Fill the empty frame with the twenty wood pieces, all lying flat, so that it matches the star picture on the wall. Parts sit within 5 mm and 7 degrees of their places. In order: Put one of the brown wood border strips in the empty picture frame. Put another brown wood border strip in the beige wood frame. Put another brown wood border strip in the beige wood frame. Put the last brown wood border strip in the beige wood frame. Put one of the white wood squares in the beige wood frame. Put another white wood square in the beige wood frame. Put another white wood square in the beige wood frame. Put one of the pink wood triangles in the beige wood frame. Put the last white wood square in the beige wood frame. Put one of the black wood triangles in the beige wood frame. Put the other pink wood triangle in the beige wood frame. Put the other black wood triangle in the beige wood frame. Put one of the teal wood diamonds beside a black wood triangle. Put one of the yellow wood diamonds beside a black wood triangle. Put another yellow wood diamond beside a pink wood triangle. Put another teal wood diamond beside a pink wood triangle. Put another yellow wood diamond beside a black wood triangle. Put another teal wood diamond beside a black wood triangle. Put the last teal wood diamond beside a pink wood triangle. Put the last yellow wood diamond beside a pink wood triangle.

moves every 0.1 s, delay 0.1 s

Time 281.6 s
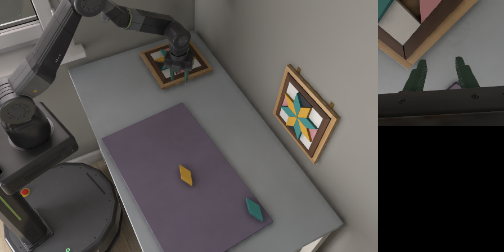C553 R491776521500600500598500481046e422659498

R527499441499494500500
R526499441499494500500
R526499441500494499500
R527500441500494499500
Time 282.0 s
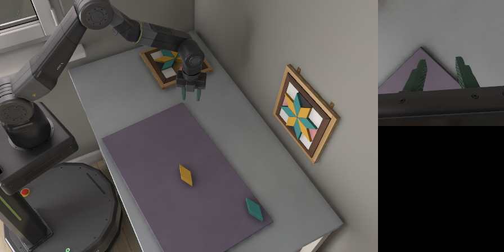C553 R504776496499600500599501490046e430661485

R527499442499494500500
R526499442499494500500
R526499442500494499500
R527499441500494499500
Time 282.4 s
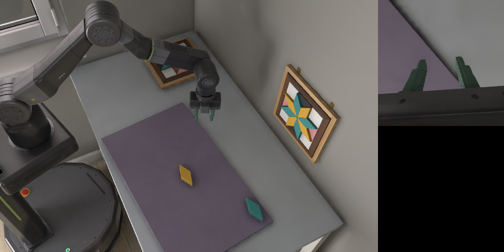C553 R516776470499600500600501499046e438666472

R527499442500494500500
R526499442499494500500
R525499443499494499500
R523499449500495499500
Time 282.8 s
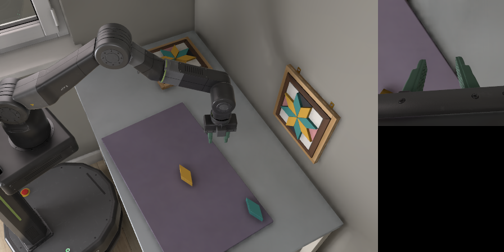C553 R528776445499600500600501508046e446676458

R519499457500495499500
R513499470
R507499482500498500500
R503499492
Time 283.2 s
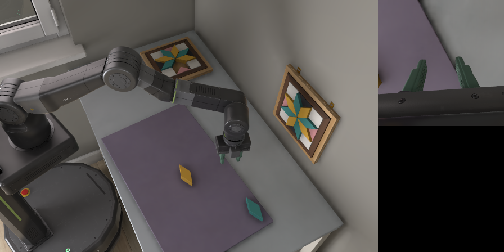C553 R537776426500600500599500515046e452687448

hold
hold
hold
hold
hold
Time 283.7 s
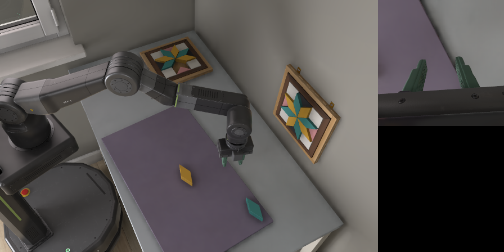C553 R538776424500600501599500516046e453689447

R498499501
hold
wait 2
B499496500
B495487500
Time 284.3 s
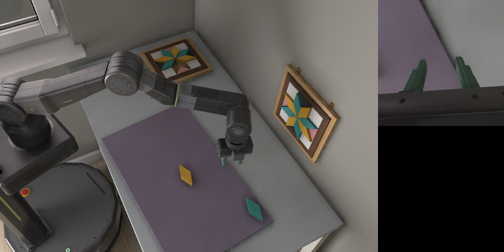C553 R538776424500600500599500516046e453689447

R499499499 B489473500
B484460501
B480451501
B479447501
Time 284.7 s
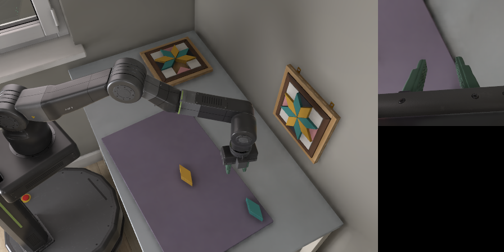C553 R542776414500600500599500516046e457689437

B479446501
B480450501
B483458501
B487469500
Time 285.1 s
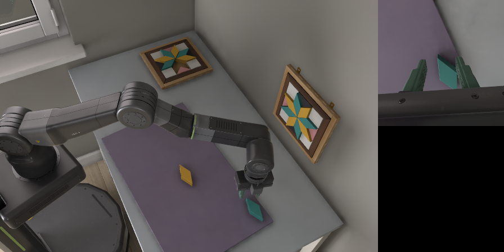C553 R552776391500600501599500517046e466689414

B493482500
hold
hold
hold
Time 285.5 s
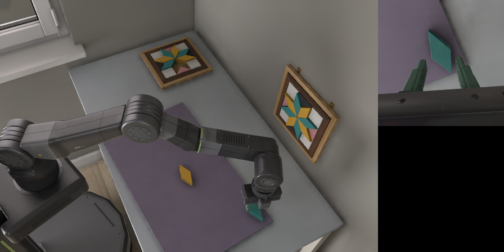C553 R555776383500600501599500517046e469688406

hold
hold
hold
hold
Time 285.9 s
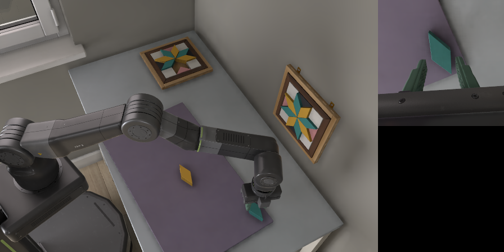C553 R555776383500600501599500517046e469689406

R499505500
R500511500
R500508500
R499502500
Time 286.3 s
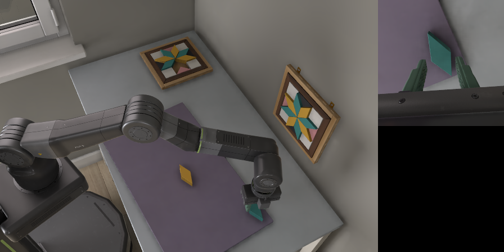C553 R555778383500600501599500517046e470690406

hold
hold
R498501500
R497504500
